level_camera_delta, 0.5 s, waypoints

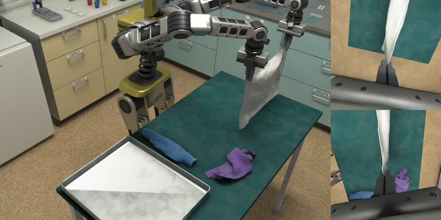R 346 711 1127, 4 100 6, 85 -1 -52, 2. L 572 711 1392, -5 100 -5, -76 -1 65, 2. Base. Camera 1003, 0 62 79, 100 -1 0

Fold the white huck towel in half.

R503518497499495499501 L503519498500500499501 B500500500
